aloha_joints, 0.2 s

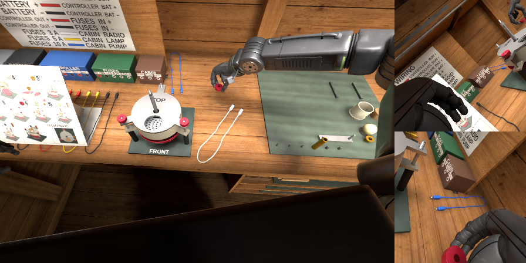R joints 96 46 -117 98 70 -35 34, 569 -160 971, -2 -1 -100, 86 52 -2, 23, tips 13 20 104, 20 56 106, 5 56 105, -8 36 47, -19 35 43. L joints 90 122 -110 117 146 -33 -78, 341 441 1032, 37 -21 -91, -78 45 -42, 32, tips 13 -17 105, 20 -62 105, 5 -61 105, -8 -34 56, -18 -33 50. Torso joints 791. Base. Camera 119 -9 1445, 49 -7 -87, -15 -99 0
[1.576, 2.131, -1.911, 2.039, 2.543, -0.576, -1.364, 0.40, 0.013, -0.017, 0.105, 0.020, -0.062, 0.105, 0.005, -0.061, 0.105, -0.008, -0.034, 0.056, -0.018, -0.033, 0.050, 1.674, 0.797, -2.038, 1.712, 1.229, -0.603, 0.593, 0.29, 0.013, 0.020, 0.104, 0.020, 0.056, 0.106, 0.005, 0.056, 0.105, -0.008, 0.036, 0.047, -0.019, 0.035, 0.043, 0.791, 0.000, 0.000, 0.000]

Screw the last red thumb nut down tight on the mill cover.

[1.577, 2.132, -1.912, 2.038, 2.544, -0.577, -1.365, 0.40, 0.013, -0.017, 0.104, 0.020, -0.062, 0.105, 0.005, -0.061, 0.105, -0.008, -0.034, 0.056, -0.018, -0.033, 0.050, 1.682, 0.761, -2.024, 1.704, 1.246, -0.621, 0.593, 0.10, 0.014, 0.029, 0.102, 0.019, 0.049, 0.104, 0.005, 0.053, 0.104, -0.008, 0.036, 0.048, -0.018, 0.035, 0.043, 0.791, 0.000, 0.000, 0.000]
